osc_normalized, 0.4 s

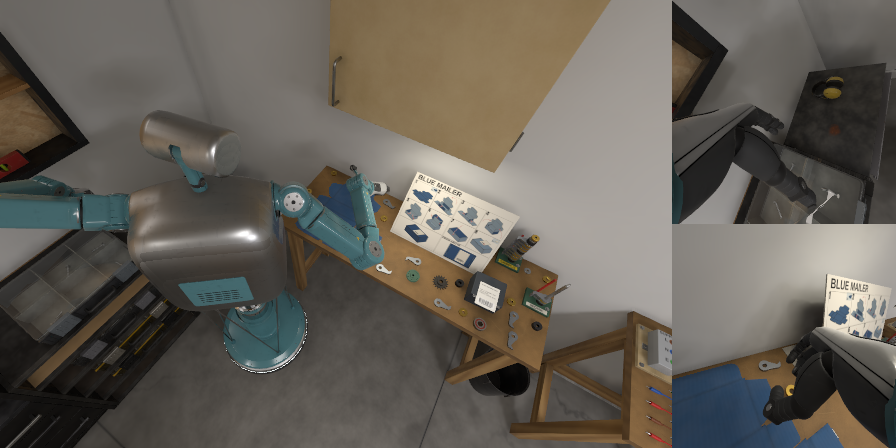R 301 -586 142, 41 -1 -91, -2 -100 0, 27, tips 17 18 106, 16 76 107, 6 44 74. L 285 526 192, -17 -4 -98, -95 -26 17, 96, tips 15 12 123, 21 -106 124, 4 -106 125. Base. Camera -527 -259 1149, 56 -11 -82, -14 -99 4

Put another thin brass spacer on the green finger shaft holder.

[0.527, 0.314, -0.193, -0.004, -0.017, 0.078, 0.44, 0.000, 0.000, 0.000, 0.000, 0.000, 0.000, 0.000, 0.000, 0.000, 0.000, 0.000, 0.000, 0.000, 0.000, 0.000, -1.00, 0.000, 0.000, 0.000, 0.000, 0.000, 0.000, 0.000, 0.000, 0.000, 0.000, 0.000, 0.000]
